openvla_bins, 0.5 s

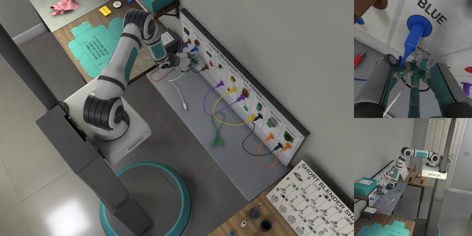R 95 -300 1885, 67 -7 74, 35 91 -23, 5, tips 0 -10 140, 7 -3 139, 6 7 140, -3 13 142, -11 -9 143. Base. Camera 1692, -7 -45 -89

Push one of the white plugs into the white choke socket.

129 128 128 128 128 128 5 128 128 128 128 128 128 128 128 128 128 128 128 128 128 128 128 128 128
